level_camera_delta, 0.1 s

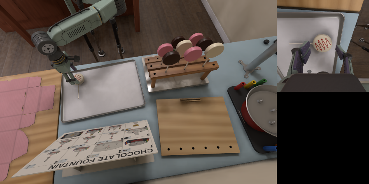R -380 636 383, 0 100 1, -20 -1 98, 79. Base. Camera 694, -3 92 40, 100 4 0

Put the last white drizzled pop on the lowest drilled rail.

R500504500500500500500 B500500500
